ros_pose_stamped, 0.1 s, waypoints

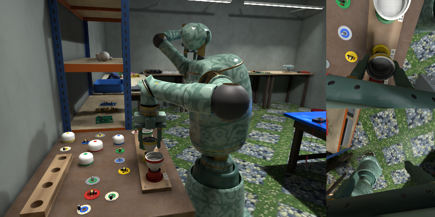R 91 -520 337, 0 1 -100, -68 -73 -1, 110. L 372 337 81, 0 0 -100, -100 -6 0, 54. Base. Camera 357 1023 411, -4 -96 -27, -100 4 2
right_pose: {position: {x: 0.0914, y: -0.5198, z: 0.3365}, orientation: {x: -0.930, y: 0.367, z: 0.000, w: 0.004}}
right_gripper: {position: 0.1100}
left_pose: {position: {x: 0.3716, y: 0.3370, z: 0.0811}, orientation: {x: -0.729, y: 0.684, z: 0.001, w: 0.001}}
left_gripper: {position: 0.0539}
base: {forward: 0.0000, left: 0.0000, turn_left: 0.000}

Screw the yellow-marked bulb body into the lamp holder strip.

right_pose: {position: {x: 0.0918, y: -0.5203, z: 0.3358}, orientation: {x: -0.930, y: 0.367, z: 0.002, w: 0.002}}
left_pose: {position: {x: 0.3714, y: 0.3369, z: 0.0813}, orientation: {x: -0.473, y: 0.881, z: 0.000, w: 0.001}}
left_gripper: {position: 0.0487}
base: {forward: -0.0001, left: -0.0002, turn_left: 0.000}
